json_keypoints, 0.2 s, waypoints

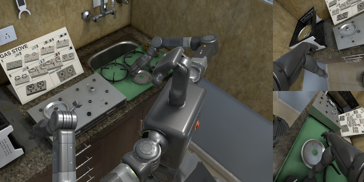R 343 -452 862, 2 2 -100, 50 87 3, 96, tips 15 -30 113, 21 123 114, 4 124 114, -13 124 110, -29 118 91. L 394 308 1112, 0 0 -100, -100 0 0, 96, tips 15 12 123, 21 -106 124, 4 -106 125, -13 -107 122, -28 -104 102. Base. Camera -129 724 2039, 27 -63 -72, -89 -45 6
{"right": {"points": [341.3, -455.1, 982.2, 314.3, -502.5, 860.6, 372.0, -401.9, 863.8], "thumb": [14.7, -30.2, 112.8], "index": [21.5, 123.0, 113.5], "middle": [3.6, 123.9, 114.2], "ring": [-12.6, 124.0, 110.4], "little": [-29.0, 118.3, 91.2]}, "left": {"points": [393.7, 308.0, 1232.0, 335.7, 307.9, 1112.0, 451.7, 308.0, 1112.0], "thumb": [15.1, 12.0, 123.1], "index": [21.1, -105.7, 124.2], "middle": [4.0, -106.2, 125.3], "ring": [-12.5, -106.9, 121.5], "little": [-28.1, -104.4, 102.2]}, "base": [0.0, 0.0, 0.000]}

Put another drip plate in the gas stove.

{"right": {"points": [341.0, -455.4, 974.4, 314.1, -503.0, 852.9, 371.7, -402.4, 856.1], "middle": [3.6, 123.9, 114.1], "ring": [-12.6, 124.1, 110.9], "little": [-29.4, 119.4, 90.0]}, "left": {"points": [393.8, 308.1, 1232.0, 335.6, 307.9, 1112.1, 451.6, 308.0, 1111.9]}, "base": [0.0, -0.1, 0.000]}
